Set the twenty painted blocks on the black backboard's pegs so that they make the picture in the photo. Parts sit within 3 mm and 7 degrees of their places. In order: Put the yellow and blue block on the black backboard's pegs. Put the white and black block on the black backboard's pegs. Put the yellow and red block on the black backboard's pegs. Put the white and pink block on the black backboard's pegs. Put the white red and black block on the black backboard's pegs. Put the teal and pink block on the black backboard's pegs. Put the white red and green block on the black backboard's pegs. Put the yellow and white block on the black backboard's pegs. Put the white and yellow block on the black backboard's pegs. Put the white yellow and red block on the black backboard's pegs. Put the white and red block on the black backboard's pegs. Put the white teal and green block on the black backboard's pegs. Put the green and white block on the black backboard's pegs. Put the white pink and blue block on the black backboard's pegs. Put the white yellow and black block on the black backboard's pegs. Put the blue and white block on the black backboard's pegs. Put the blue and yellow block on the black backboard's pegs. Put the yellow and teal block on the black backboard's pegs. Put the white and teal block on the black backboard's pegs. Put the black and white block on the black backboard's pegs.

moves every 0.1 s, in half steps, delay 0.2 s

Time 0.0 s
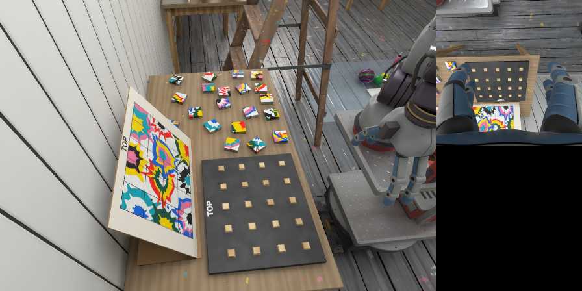C551 R583615329500600501509501400126t518426647i518574647m482574647r482426647e635518400

hold
R499500503t500504500i500496500m500496500r500504500
R499500507498500501500t500507500i500493500m500493500r500507500
R494500522t500510500i500491500m500491500r500509500
R486500540t500510500i500490500m500490500r500510500
R478500563t500508500i500490500m500490500r500510500
R470500581t500506500i500490500m500490500r500510500
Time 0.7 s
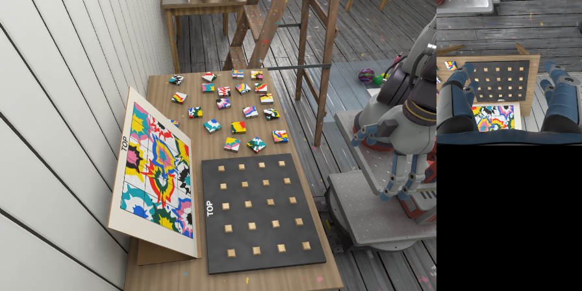C551 R583615331500600500509500400116t518434647i518566647m482566647r482434647e636518402

R465500596t500505500i500489500m500489500r500511500
R463500603t500506500i500489500m500489500r500511500
R463500607t500507500i500489500m500489500r500511500
R462500610t500508500i500489500m500489500r500511500
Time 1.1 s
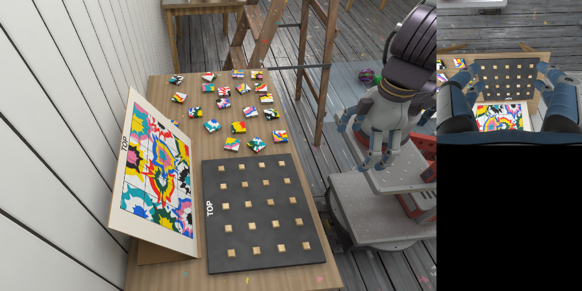C551 R577615346500600499509499400094t518444647i518553647m482553647r482447647e642518407

R462500610t500508500i500496500m500496500r500504500
R461500608t500508500i500496500m500496500r500504500
R461500608503502501500t500508500i500497500m500497500r500503500
R461502608t500499499i500494499m500494499r500506499
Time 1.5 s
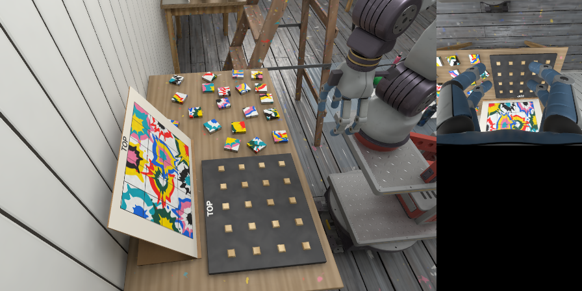C551 R570615368501600499509499400072t518453647i518541647m482541647r482459647e649519409

R460548606t500503499i500488498m500488498r500512498
R460620604t500503500i500499500m500499500r500501500
R463676592t500505500i500498500m500498500r500502500
R471694574503500503500t500502501i500505501m500505501r500495501
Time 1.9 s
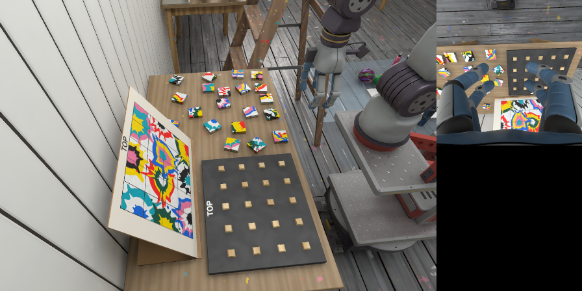C551 R562618390501600499508499400061t518458646i518535646m482535646r482465646e648519406

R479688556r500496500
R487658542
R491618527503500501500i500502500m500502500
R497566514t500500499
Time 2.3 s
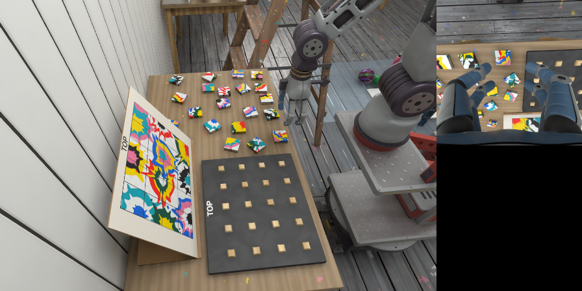C551 R556655406501600499508499400058t518462647i518536647m482536647r482464647e618520405

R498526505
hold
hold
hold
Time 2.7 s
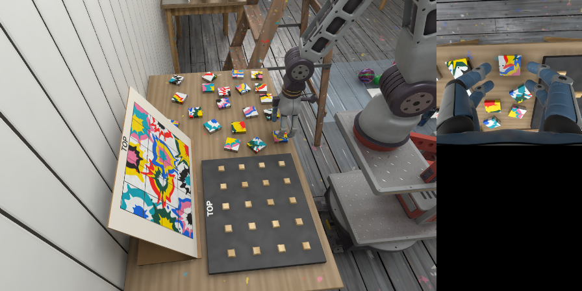C551 R555671410500600500508500400060t518462647i518538647m482538647r482462646e601525407

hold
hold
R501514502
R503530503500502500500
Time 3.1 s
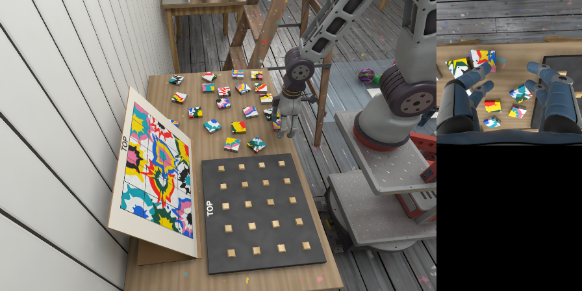C551 R555671410500600500508500400060t518462646i518538647m482538647r482462646e601525407

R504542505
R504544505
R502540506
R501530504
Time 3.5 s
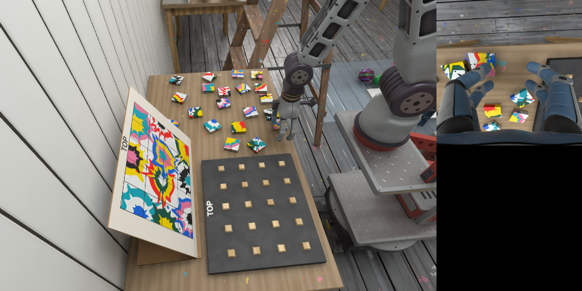C551 R556676410500600500507500400060t518462646i518538647m482538647r482462646e596527407

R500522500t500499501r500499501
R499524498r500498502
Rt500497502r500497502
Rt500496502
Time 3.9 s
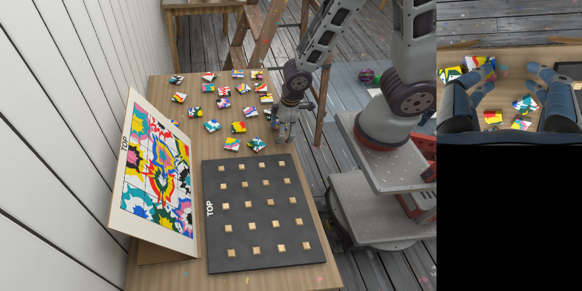C551 R556680411500600502507502400058t519464645i518538647m482538647r482464645e591529407

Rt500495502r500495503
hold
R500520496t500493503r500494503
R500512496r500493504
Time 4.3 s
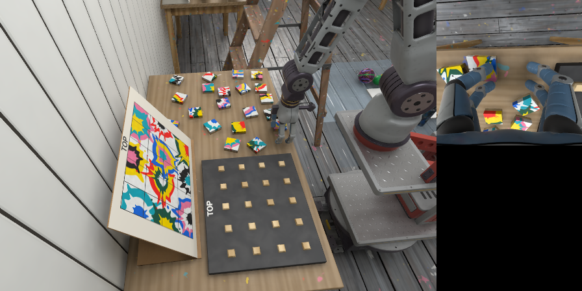C551 R556680411500600504508504400057t519465645i518538647m482538647r482465645e591529407

R501500497489504500500t500492502r500493503
R500488500r500493502
R500476500r500493501
R500470500t500502499r500499499
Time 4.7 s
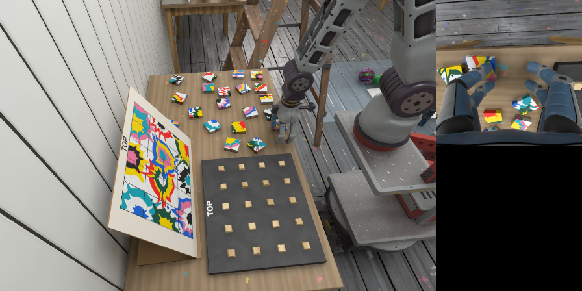C551 R556679411500600502507502400061t519461648i518538647m482538647r482464647e592529407

R500474500t500504499r500503499
R500486500r500504499
R499494498
R500498500
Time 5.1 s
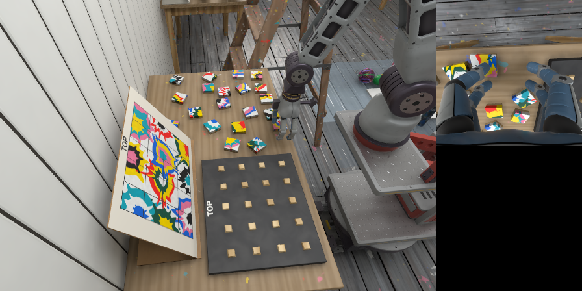C551 R556674411500600499507499400062t519460647i518538647m482538647r482459648e598526408

hold
Rt500501500
hold
hold
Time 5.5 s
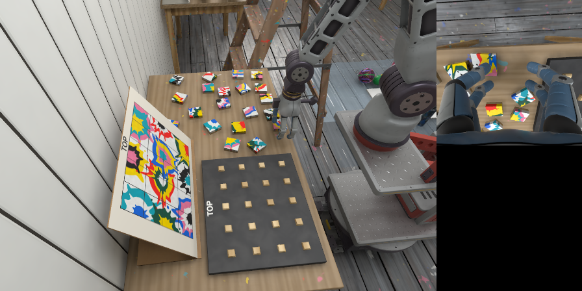C551 R556674411500600499507499400060t519462647i518538647m482538647r482462647e599526408

R500496500500502500500
R501490502500508500500
R500488506500524500500
R500490511499538498500
R502494516499556498500
R502494521500570500500
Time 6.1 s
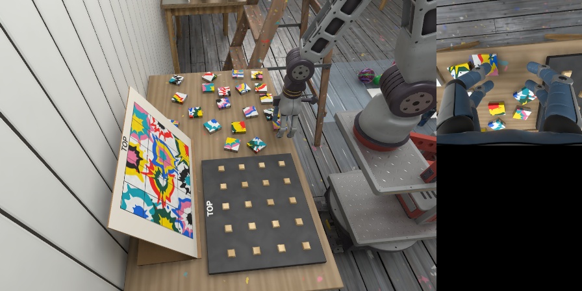C551 R556672411500600499500499400060t519462647i518538647m482538647r482462647e601525408

R503496523500580500500
R503498523499584498500
R503500525499586498500
R503500525500586500500
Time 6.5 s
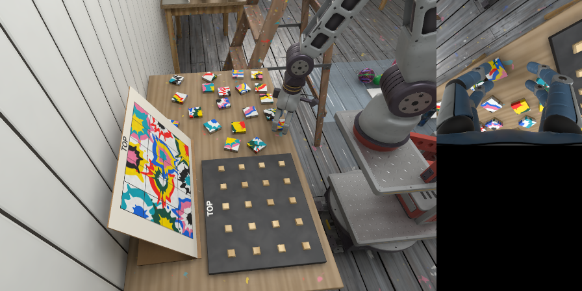C551 R556671415500600499455499411060t519462647i518538647m482538647r482462647e602525409

R503500525500584500500
R503500523500580500500
R501502519499570498500
R502502516500558500500
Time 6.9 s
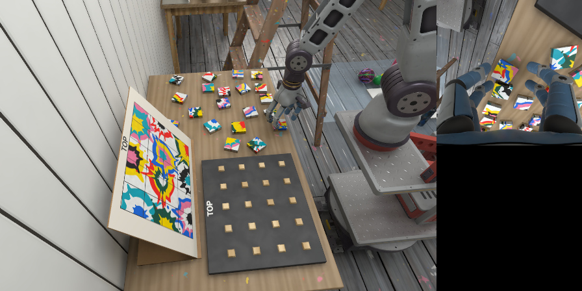C551 R557671420500600499412499453060t519462647i518538647m482538647r482462647e602525411

R503500512500540500500
R501498508500526500500
R499500503
R500500500500504500500
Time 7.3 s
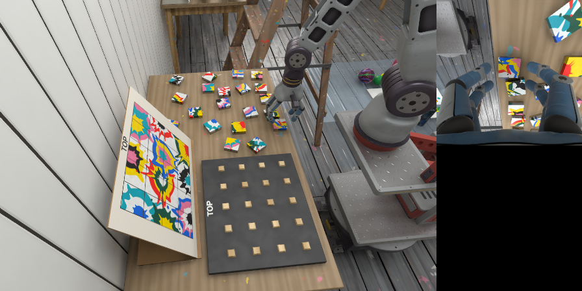C551 R558671424500600499400500493060t519462647i518538647m482538647r482462647e602525413

hold
R500500500
hold
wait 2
R500514500
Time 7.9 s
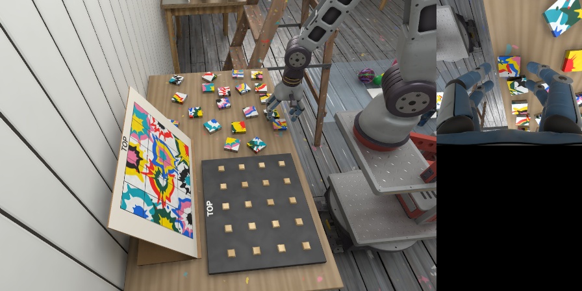C551 R558671424500600499400500498060t519462647i518538647m482538647r482462647e602525413

R500528500
R500542500
R500544500
R500540500
R500530500
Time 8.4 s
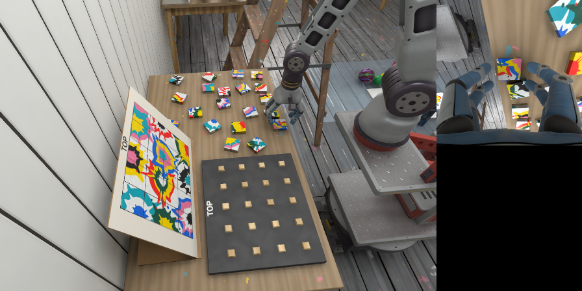C551 R558676424500600499400500498060t519462647i518538647m482538647r482462647e597527414

R500518500
R498510501
hold
hold
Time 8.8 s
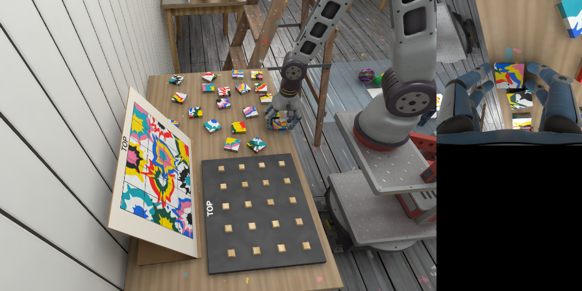C551 R557682424500600499400500498060t519462647i518538647m482538647r482462647e590531416

hold
Rt500504500i500496500m500496500r500504500
R502502499t500507500i500493500m500493500r500507500
Rt500510500i500490500m500490500r500510500
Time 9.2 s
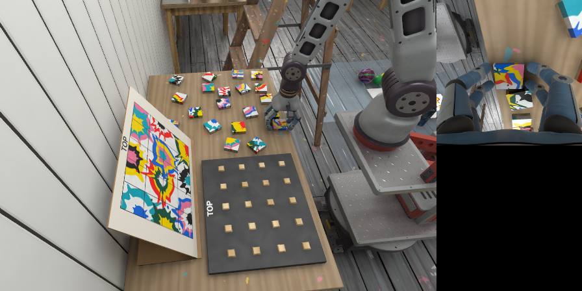C551 R557683424500600499400500498060t519462647i518538647m482538647r482462647e590531416

Rt500511500i500489500m500489500r500511500
R497490499t500501500i500499500m500499500r500502500
R497476499502502499500t500505498i500493498m500494498r500508498
R498462494500504500500t500509497i500487496m500488496r500513496
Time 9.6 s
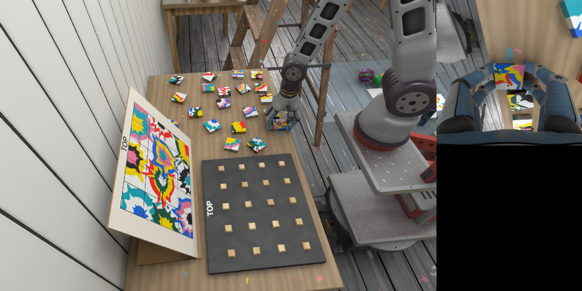C551 R558683424500600499400500498046t519470648i518532647m482531647r482468648e589531416

R497454488500508500500t500512496i500483495m500483495r500516495
R493456466500518500500m500484496
R488460442500528500500t500511497i500484496
R480470418500542500500
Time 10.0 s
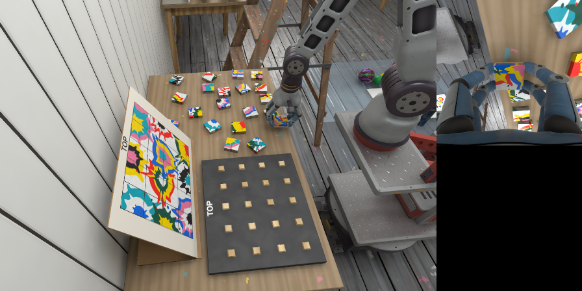C551 R557675422500600500400500503045t519470646i518531646m482530646r482469647e596527414

R476478397497554499500
R472488382497562499500
R470492376497566499500
R469496373498568501500
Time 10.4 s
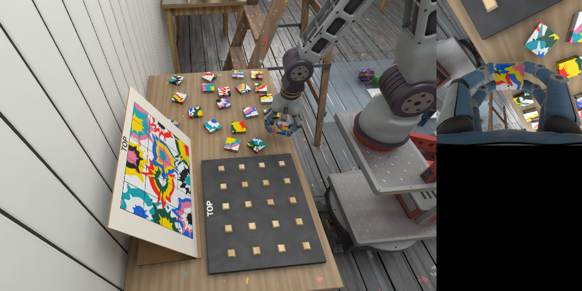C551 R553669404500600500406500534045t519470646i518531646m482530646r482470646e601525405

R470498372498568501500
R470500372497566499500
R469500374496566500500
R470502376496566500500
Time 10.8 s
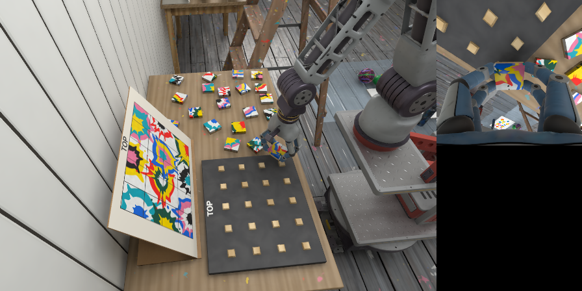C551 R547668379500600501432499573045t519470646i518531646m482530646r482470646e599526394

R472504382497564499500
R476506397497554499500
R479504416498544501500
R485504441498532501500
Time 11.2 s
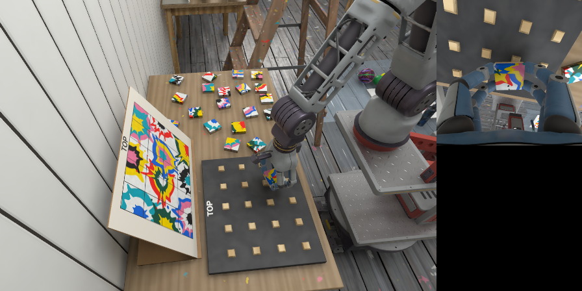C551 R541669354501600500470500595045t519470646i518531646m482530646r482470646e593531382

R490504463500520500500
R495502483498510501500
hold
hold
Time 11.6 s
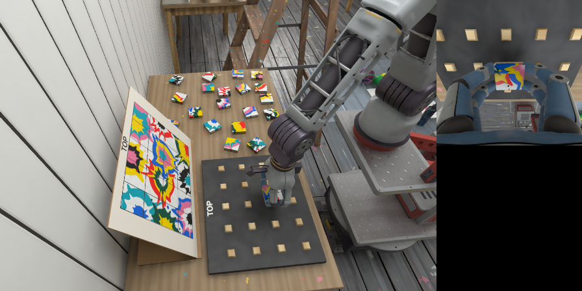C551 R538670343500600500490500599045t519470646i518531646m482530646r482470646e590534375

R500500500500500500500
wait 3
R502510499
R502520499500498500500
R504530499
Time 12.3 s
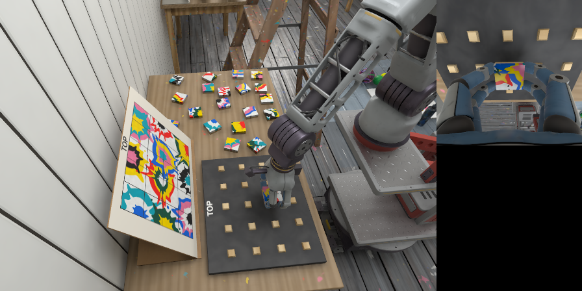C551 R538670343500600499491501600045t519470646i518531646m482530646r482470646e590534375

R504532499500498500500
R502530499
R500524500
R500516500
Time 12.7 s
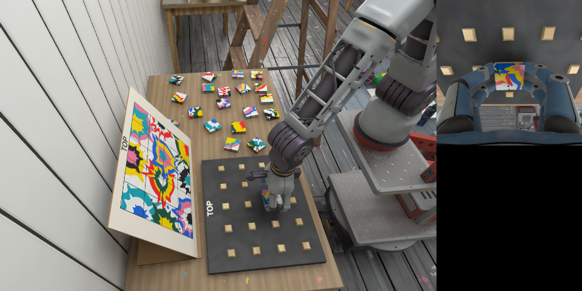C551 R538675343500600500490500599045t519470646i518531646m482530646r482470646e587536373

R500512500
R500508500
R500506500
hold
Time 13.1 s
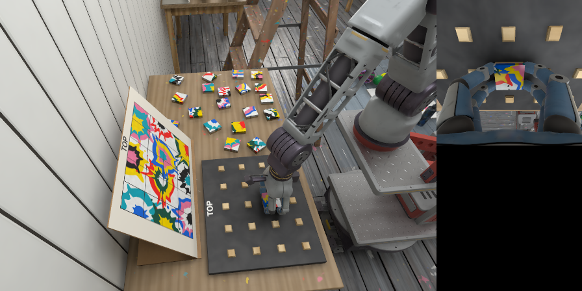C551 R538679342500600499490500599045t519470646i518531646m482530646r482470646e585538372

hold
R500504500t500505499i500492499m500492499r500508499
Rt500501500i500500501m500500501r500501500
Rt500499500i500501500m500501500r500499500
Rm500501500
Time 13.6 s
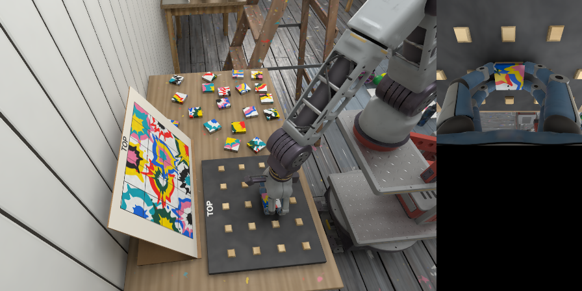C551 R538679343500600500490500599046t519469646i518531646m482530646r482469647e585539371

R500502500i500501500m500502500
R500498500t500499500i500502500r500499500
R500488500t500495500i500506500m500506500r500495500
R501476502t500493500i500507500m500507500r500493500
R502468506t500496500i500504500m500505500r500495500
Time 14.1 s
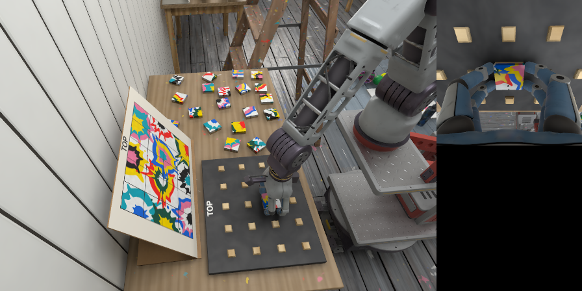C551 R538679342500600500490500599050t519467647i518533646m482533646r482467647e585538371

R503468514r500498500
R505470535500498500500
R508474557
R510480584500496500500
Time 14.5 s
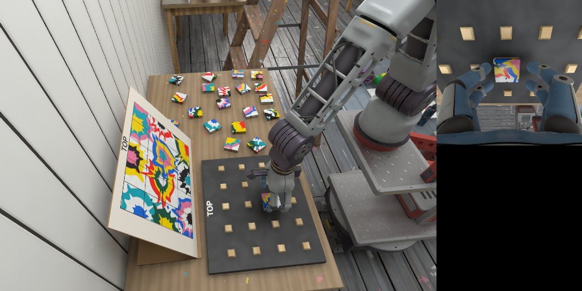C551 R539673344500600499490501599060t519462647i518538646m482538646r482462647e588535374

R514486604502496499500
R516492621502496499500
R516496627502494499500
R517500629
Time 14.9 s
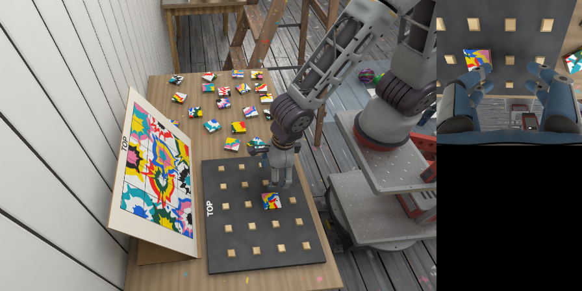C551 R541669363500600499487501599060t519462647i518538646m482538646r482462647e593530384

R517500629502494499500
R517500629
R517502629503496501500
R517502629503494501500
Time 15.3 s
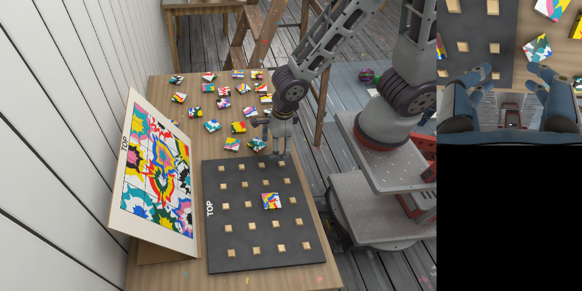C551 R545669389501600499483501599060t519462647i518538646m482538646r482462647e596527396

R517502629
R515502625502496499500
R515506619502496499500
R512508605502496499500
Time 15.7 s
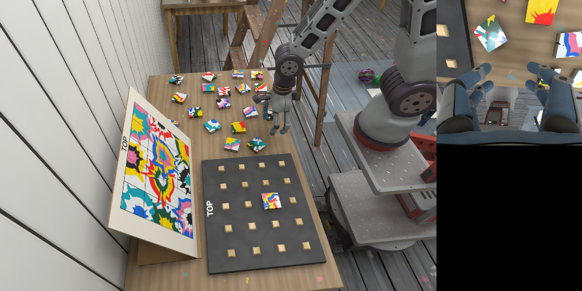C551 R549669415500600499480501598060t519462647i518538646m482538646r482462647e599526408

R510508589503496501500
R507508562
R505506539502498499500
R501502519
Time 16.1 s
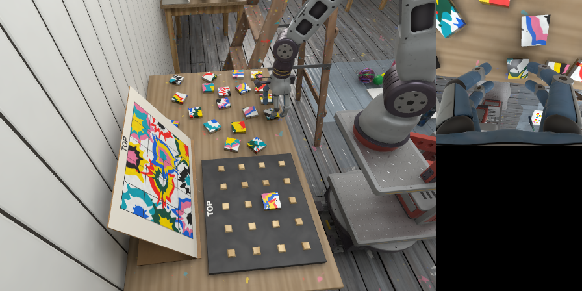C551 R551671435500600499477501597060t519462647i518538646m482538646r482462647e599527418

hold
hold
hold
hold
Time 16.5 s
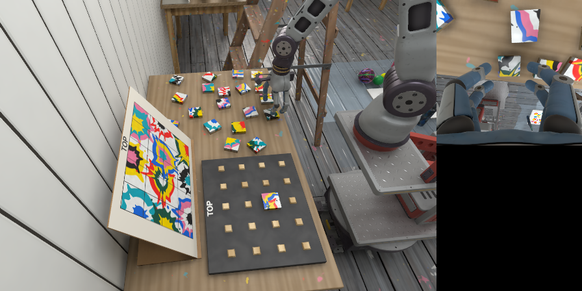C551 R552671439500600499477501597060t519462647i518538646m482538646r482462647e598527420

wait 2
R498514501
R498530501
R500542500
R500542500501500502500
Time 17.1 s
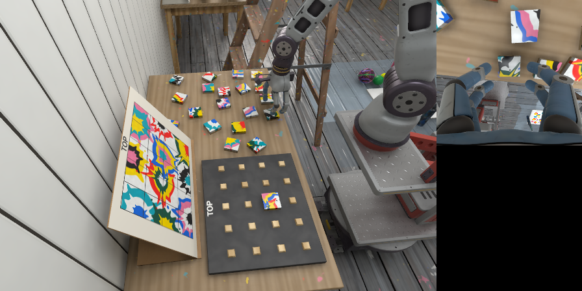C551 R552672439500600499477501597060t519462647i518538646m482538646r482462647e597528420

R500538500
R500530500
R500518500
R500510500
